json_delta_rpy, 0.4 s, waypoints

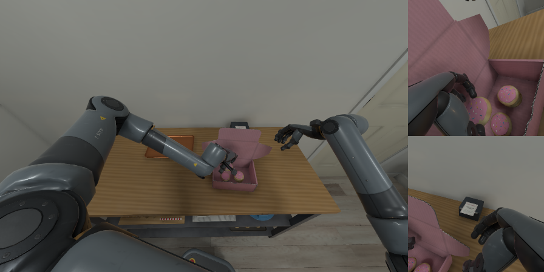R 620 -182 244, -23 42 -88, 96 26 -13, 40, tips 17 19 124, 26 75 125, 6 75 124, -15 75 121. L 522 29 104, 0 0 -100, -94 35 0, 29, tips 17 -16 108, 27 -78 109, 6 -45 64, -14 -43 56. Base. Head 18 45. Camera 128 25 696, 67 21 -71, 30 -95 0

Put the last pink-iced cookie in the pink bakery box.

{"right": {"position": {"x": 0.2, "y": 0.0, "z": -0.1}, "thumb": {"thumb_x": 0.0, "thumb_y": -0.3, "thumb_z": 0.0}, "index": {"index_x": -0.1, "index_y": 0.5, "index_z": 0.2}, "middle": {"middle_x": 0.0, "middle_y": -0.3, "middle_z": -0.2}, "ring": {"ring_x": -0.3, "ring_y": -0.2, "ring_z": 0.0}}, "left": {"position": {"x": -0.3, "y": -0.1, "z": -56.6}, "rotation": {"roll": 0.0, "pitch": 0.1, "yaw": 0.0}, "grip": 0.15, "thumb": {"thumb_x": 1.1, "thumb_y": -5.7, "thumb_z": -1.0}, "index": {"index_x": -0.1, "index_y": 6.7, "index_z": -2.0}, "middle": {"middle_x": 0.0, "middle_y": 0.5, "middle_z": 0.6}, "ring": {"ring_x": 0.1, "ring_y": 0.0, "ring_z": -0.1}}}
